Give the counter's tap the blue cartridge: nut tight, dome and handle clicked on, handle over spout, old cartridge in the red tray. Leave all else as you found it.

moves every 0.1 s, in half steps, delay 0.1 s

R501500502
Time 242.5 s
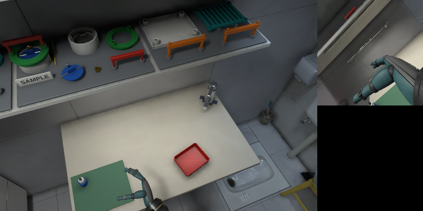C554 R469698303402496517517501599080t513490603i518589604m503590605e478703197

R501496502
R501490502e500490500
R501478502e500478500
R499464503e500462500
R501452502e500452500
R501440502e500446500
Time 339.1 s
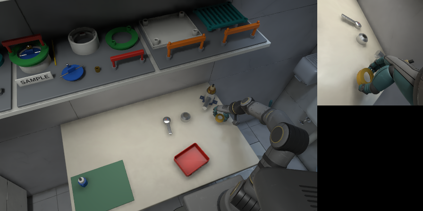C554 R582753405505600501425503566040t513511604i518564605m503562605e602659327

R500526500
R500516500500500500500t500518497i500489498m500494498
Rt500507499i500496499m500498499
R500504500t500499500i500501500m500501500
Rm500501500
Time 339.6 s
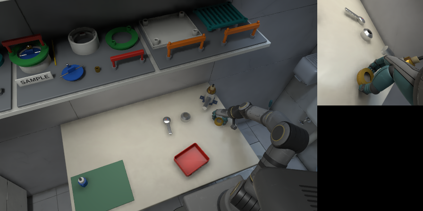C554 R582759404505600501425503566040t512510604i518564605m503563605e604661329

Rt500499500i500502500m500502500
Rt500498500i500502500m500502500
Rt500496500i500506500m500506500
Rt500492500i500512500m500511500
Rt500494500i499514500m500510500
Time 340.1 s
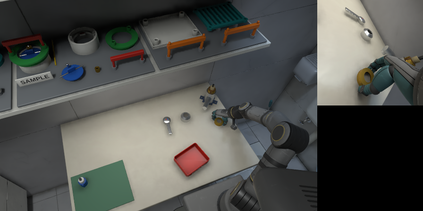C554 R582759404505600501425503566047t512507604i518567605m503566605e604661329

Rt500497500i499512499
Ri500504499
R498496501i500498500m500502500
R498476501i500496500
R497452504502498499500t500502500i500496501m500498500
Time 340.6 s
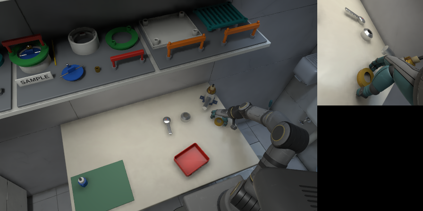C554 R582759404505600501425503566064t512501604i518580605m503576605e604661329

R492426515509492496500t500508500i500492500m500493500
R486410531520484491500t500510500i500494500m500495500
R476402553534472484500t500505500m500495500
R471400571546464481500t500504500i500495500m500495500
R467402581553458477500i500497500m500499500
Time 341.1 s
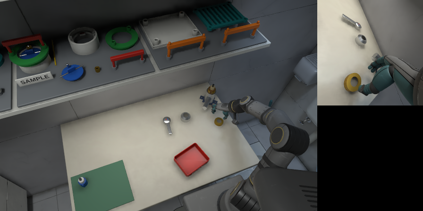C554 R580746408509599509421501561049t512509605i517572605m503571605e600657325

R468404588557454476500t501509499i500493500m500497499
R467408586556454474500t500499500i500499500m500499500
R470414582553458475500t501507500i500495500m500496500
R475430569544466482500t500498500i500501500m500499500
R482448552533474487500
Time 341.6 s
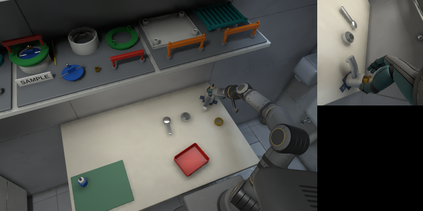C554 R574728426516587547406498535040t513514604i517566605m503567605e600657325

R489466534523482492500
R493478519513490494500
R496488511507494497500
hold
hold
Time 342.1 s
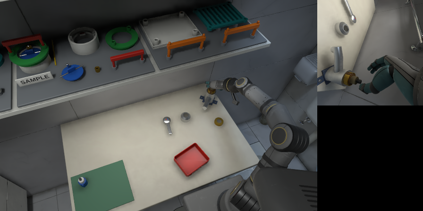C554 R572720433515577562403500523041t513512604i517567605m503566605e602659327

hold
hold
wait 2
R503520512
R505540524
R507556534
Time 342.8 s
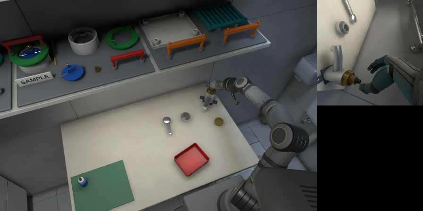C554 R572721434514577562402500522042t513512604i517567605m503566605e602659327

R507558534t500503500i500497500m500498500
R508554532i500498500m500499500
R506546526t500508500i500495500m500498500
R505532520t500501500i500499500m500499500
Rt500506500i500495500m500497500
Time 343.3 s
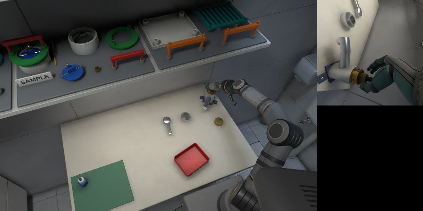C554 R573731440514577562402500522034t513517604i517563605m503565605e605666334

Rt500498500i500501500m500499500
Rt500501500i500498500m500498500
Rt500504500i500495500m500496500
Rt500504500i500495500
Rt500504500i500495500m500496500
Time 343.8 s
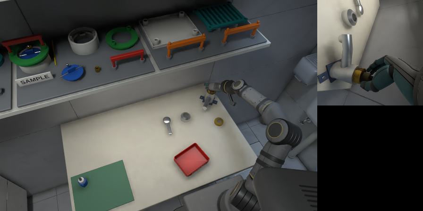C554 R573733441514577562402500522028t513520604i517559605m503561605e605668336

Rt500504500i500495500m500496500
Ri500495500m500496500
Rt500499500i500497500m500496500
Ri500500499m500496501
Rm500495500
Rt500504499i500496499m500500499
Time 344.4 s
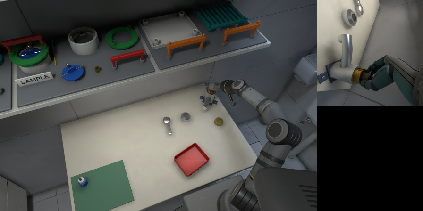C554 R573733441514577562402500522021t513521605i517555606m503555605e605668336

R500500500t501510498i500492499m500499499
Rt501515496i500489497m500497498
Rt501515496i500488497m500495498
hold
Ri499487496
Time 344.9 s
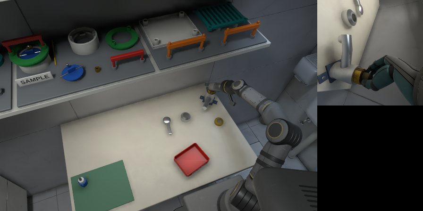C554 R573733441514577562402500522019t513523604i518555606m503554605e605668336

hold
hold
R501488502
R501476502
R501460502
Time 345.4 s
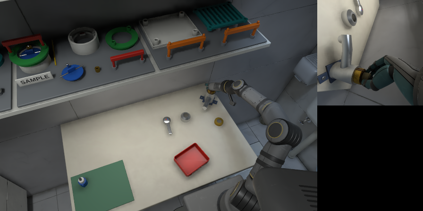C554 R573732441514577562402500522018t513523604i517555606m503554605e605668336

R500450500
R500448500
R500454500
R500464500
R500478500
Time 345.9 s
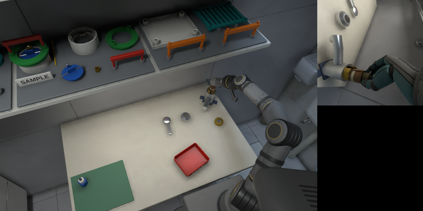C554 R573724441514577562403500522018t513523604i517555606m503554605e603665334

R500486500
hold
hold
hold
hold
hold
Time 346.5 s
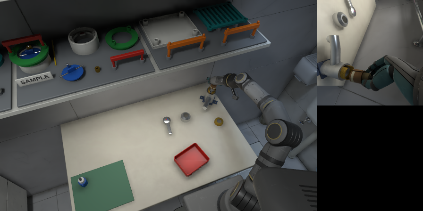C554 R573721441514577562402500522018t512523604i517554606m503554605e602664333

Rm501497499
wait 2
R488500466500484500500
R479500431498466501500t502512497i500490497
R467502392499446503500t502509498i500492497m500498499e535480448
R460504371497434504500t502510497i500491497m500497499e538482445
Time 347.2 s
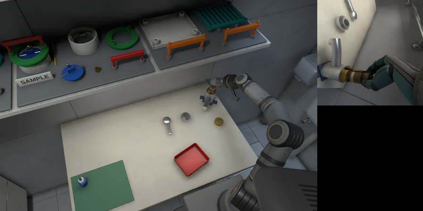C554 R572722438511577563401500516018t512523604i517553605m504555605e604663331

R455508360497428504500t501512497i499490497
R453512356496426502500t501514496i499489496
R454516354495426503500m500496499
R454520354495424503500t502514496
R453522356495424503500
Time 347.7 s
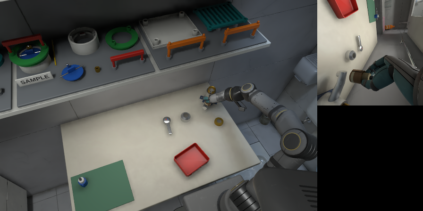C554 R563723412482578560404499472018t512523604i517553605m504554605e610660321

R453524356495424503500
R451524357495424503500
R453524356495424503500
R452526359495424503500e523516498
R452526359495424503500e539534508
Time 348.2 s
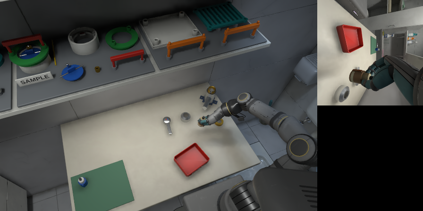C554 R552728384455579542429497430018t513523604i517553605m504554605e612659316

R454530365495426503500e554552521
R456532373495430503500e555562532
R465530397496442502500e540556534
R473528424496456502500e527548534
R484520452498470501500e518536525
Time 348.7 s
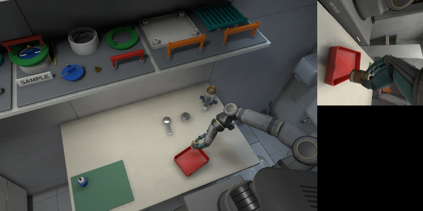C554 R543734357440579514469493405018t513523604i517553605m504554605e621667320

R489514472t502510498i500492498m500499500e513528518
R493506485500490500500
hold
Rm500498499
R500500500
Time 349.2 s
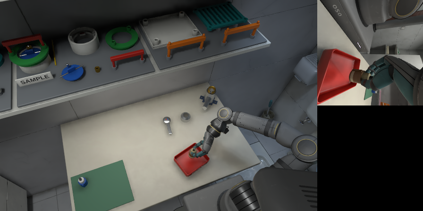C554 R540737350439579505482492402018t513523604i518553605m504555606e623672323

hold
hold
R500500500
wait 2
R499520498
R498542496501500497500
R496558495503500496500
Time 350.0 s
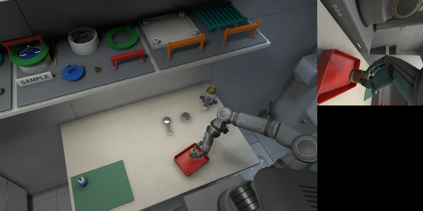C554 R540737350439579505482493402018t513523605i518553605m503555606e623673323

R496558495
R496546497t501511497i499491497
R499534498t501513496i499490496m500497499
R500522500t501511497m500498499
R500514500t501507498i500494498m500499499
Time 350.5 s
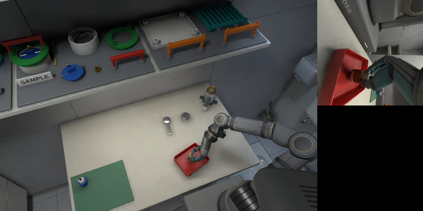C554 R540747349440580506482494402018t513523604i517553605m503555606e623676327

R500508500t500502500i500498500m500499500
Rt500499500i500501500m500501500
Rt500499500i500501500m500502500
Rt500499500i500502500m500502500
Rt500498500i500502500m500503500
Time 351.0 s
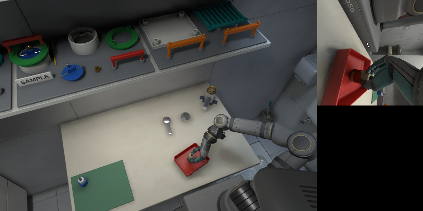C554 R540749349440580506482494402021t513521605i517555605m503556606e623676328

Rt500495500i500507500m500506500
Rt500490500i500511500m500510500
Rt500493500
hold
hold
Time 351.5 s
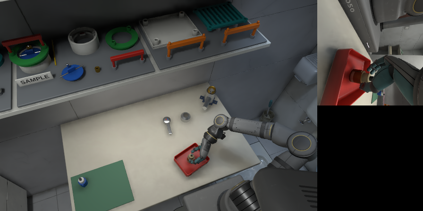C554 R540749349440580506482494402039t513513605i517565606m503565606e623676328

R496474500
R488450499500502500500
R462440489502506499500
R431446479501510497500
R400460470501516497500
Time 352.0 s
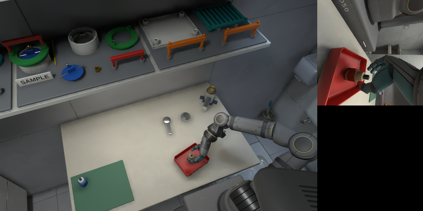C554 R538744349440580507481494402042t513513605i517567605m503567606e623674326

R380472465499518498500
R365480461500522500500e435472537
R354484458500524500500
R348486454502524499500
R344488454502524499500
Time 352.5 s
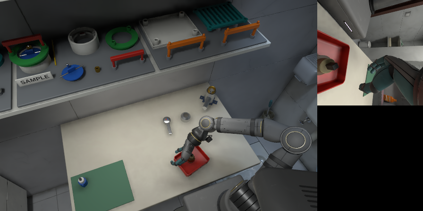C554 R516738343443581514470495405042t513513605i517567605m503567606e612668331

R344490454502524499500
R342490455502526499500
R341492453502526499500
R341492453503526501500
R341494453503526501500
